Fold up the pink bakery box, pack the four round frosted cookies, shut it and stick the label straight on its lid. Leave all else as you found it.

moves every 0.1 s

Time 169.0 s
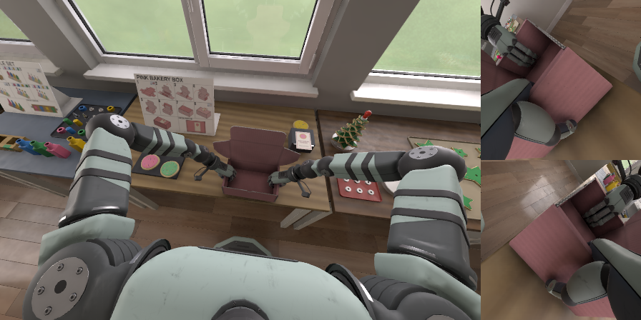C558 R537675323500600500401500517006t513532603i518551604m503551604r490552601e595572291 L481676333500600500401500516006t513469603i518451605m503450605r490442601e420572314 E507558

R497483499t500506498m500499500 L502483498
R497489499m500498500 L502489499
Rt501508498i500498500e501501499
R498499500
Lt501491497
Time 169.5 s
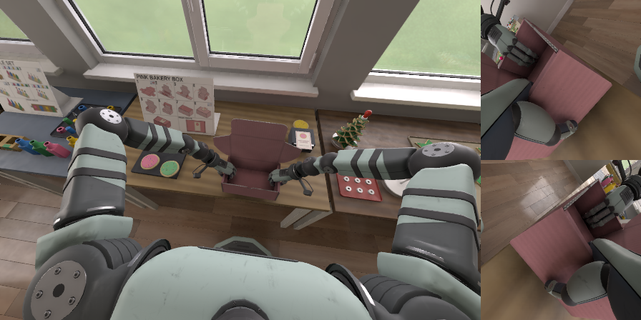C558 R537670323500600500401500517006t513531603i517550604m503550605r490552601e596568290 L481671333500600499401500516006t514470604i518452605m503451605r490442601e419568314 E507558

Rt501509497i500497499m500498499 B501499501
B507495507
B518487518
L503500501500501500500 B530478530
B539471540
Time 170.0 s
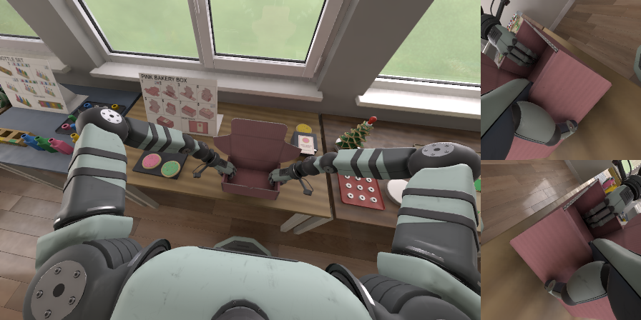C557 R538670324500600500401500517006t513531603i517549604m503550605r490552601e597569292 L482670334500600500401500516006t514470604i518452605m503451605r490442601e421568316 E507558

Rm500499500 B543467544
B543468544
B539472539
Rt500510497 B530478531
B518486519
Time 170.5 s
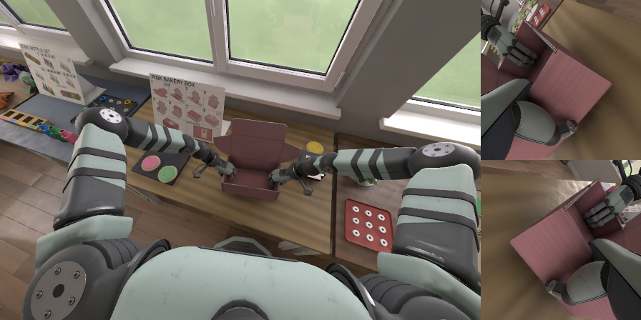C558 R536670322500600499401500517006t513531603i517549604m503550605r490552601e595568289 L481671332499600499401499517006t514470604i518452605m503451605r490442601e418568312 E507558

hold
hold
hold
hold
hold
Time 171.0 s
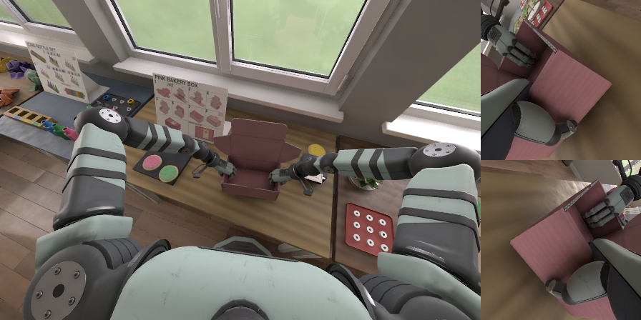C558 R537670323500600500401500517006t513531604i517549604m503550605r490552601e597568291 L481670333500600500401500517006t514470604i518452605m503451605r490442601e419568315 E507558

hold
hold
hold
Rt501510496
hold
